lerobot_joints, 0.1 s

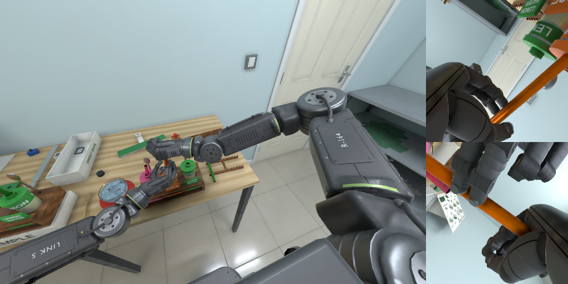R joints 100 38 -120 117 112 27 -113, 521 41 276, 87 49 0, -49 87 0, 0, tips 14 38 101, 21 43 105, 5 39 104, -8 34 51, -18 34 46. L joints 56 53 -89 129 -53 -26 7, 474 20 213, 94 -29 17, 26 95 18, 17, tips 12 -25 104, 20 -54 105, 5 -54 105, -8 -34 55, -18 -33 50. Torso joints 773. Base. Head -20 43. Camera 132 -28 598, 68 -25 -68, -35 -94 0
{"right_j1.pos": 100.1, "right_j2.pos": 38.3, "right_j3.pos": -119.8, "right_j4.pos": 116.8, "right_j5.pos": 111.6, "right_j6.pos": 26.6, "right_j7.pos": -112.6, "right_grip.pos": 0, "right_thumb_x.pos": 14.0, "right_thumb_y.pos": 37.7, "right_thumb_z.pos": 101.1, "right_index_x.pos": 20.8, "right_index_y.pos": 43.2, "right_index_z.pos": 105.4, "right_middle_x.pos": 4.8, "right_middle_y.pos": 39.2, "right_middle_z.pos": 103.7, "right_ring_x.pos": -8.5, "right_ring_y.pos": 34.4, "right_ring_z.pos": 50.6, "right_little_x.pos": -18.2, "right_little_y.pos": 33.7, "right_little_z.pos": 45.8, "left_j1.pos": 56.1, "left_j2.pos": 52.6, "left_j3.pos": -89.3, "left_j4.pos": 128.5, "left_j5.pos": -52.5, "left_j6.pos": -26.1, "left_j7.pos": 6.5, "left_grip.pos": 21, "left_thumb_x.pos": 12.0, "left_thumb_y.pos": -24.7, "left_thumb_z.pos": 104.0, "left_index_x.pos": 20.1, "left_index_y.pos": -53.8, "left_index_z.pos": 105.0, "left_middle_x.pos": 5.4, "left_middle_y.pos": -54.2, "left_middle_z.pos": 105.3, "left_ring_x.pos": -7.9, "left_ring_y.pos": -33.7, "left_ring_z.pos": 55.3, "left_little_x.pos": -17.8, "left_little_y.pos": -32.7, "left_little_z.pos": 49.8, "t1.pos": 772.7, "forward.pos": 0.0, "left.pos": 0.0, "turn_left.pos": 0.0, "pan.pos": -20.2, "tilt.pos": 43.0}

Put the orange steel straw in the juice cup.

{"right_j1.pos": 100.1, "right_j2.pos": 38.3, "right_j3.pos": -119.8, "right_j4.pos": 116.8, "right_j5.pos": 111.6, "right_j6.pos": 26.6, "right_j7.pos": -112.7, "right_grip.pos": 0, "right_thumb_x.pos": 13.4, "right_thumb_y.pos": 38.5, "right_thumb_z.pos": 100.8, "right_index_x.pos": 19.6, "right_index_y.pos": 41.0, "right_index_z.pos": 105.1, "right_middle_x.pos": 4.9, "right_middle_y.pos": 40.1, "right_middle_z.pos": 104.1, "right_ring_x.pos": -8.5, "right_ring_y.pos": 34.3, "right_ring_z.pos": 50.6, "right_little_x.pos": -17.5, "right_little_y.pos": 34.2, "right_little_z.pos": 45.7, "left_j1.pos": 56.1, "left_j2.pos": 52.7, "left_j3.pos": -89.3, "left_j4.pos": 128.5, "left_j5.pos": -52.5, "left_j6.pos": -26.1, "left_j7.pos": 6.5, "left_grip.pos": 11, "left_thumb_x.pos": 13.0, "left_thumb_y.pos": -28.7, "left_thumb_z.pos": 104.0, "left_index_x.pos": 20.1, "left_index_y.pos": -49.8, "left_index_z.pos": 105.0, "left_middle_x.pos": 5.5, "left_middle_y.pos": -49.2, "left_middle_z.pos": 105.3, "left_ring_x.pos": -7.9, "left_ring_y.pos": -33.8, "left_ring_z.pos": 54.5, "left_little_x.pos": -17.3, "left_little_y.pos": -32.4, "left_little_z.pos": 49.0, "t1.pos": 772.7, "forward.pos": 0.0, "left.pos": 0.0, "turn_left.pos": 0.0, "pan.pos": -20.0, "tilt.pos": 43.0}
